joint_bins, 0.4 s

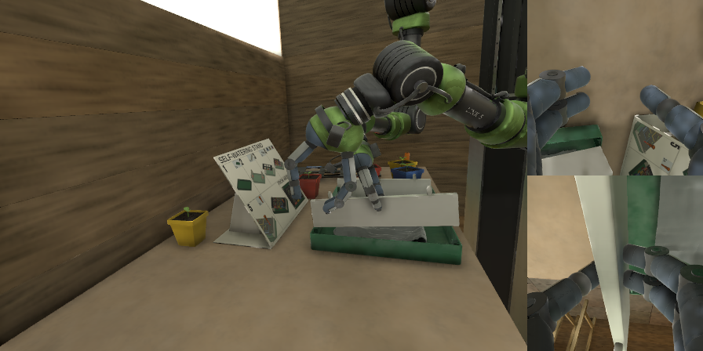R joints -33 -3 105 39 -65 154, 371 108 122, -21 31 -93, -49 -85 -17, 9, tips 0 -14 144, 12 13 146, -12 12 146. L joints 12 -2 117 33 -64 141, 560 245 203, 33 -9 -94, 85 -41 34, 41, tips 0 29 145, 12 -28 147, -12 -28 147. Torso joints 736. Base. Camera 694 709 356, -11 -97 -22, -99 13 -9

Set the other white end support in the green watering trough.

127 127 122 130 134 124 0 128 128 128 128 128 128 128 128 128 128 128 128 128 128 128 82 128 128 128 128 128 128 128 128 128 128 128 128 128
